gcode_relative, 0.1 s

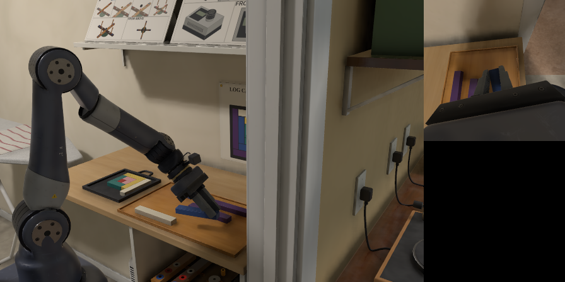R 403 -254 77, 16 -67 -72, -97 -24 0, 23. Base. Camera -360 -835 591, 76 57 -31, 60 -80 -3

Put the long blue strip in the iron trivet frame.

G91 G1 X0.8 Y12.8 Z1.3 A-0.2 B-0.1 C4.1 S12.9
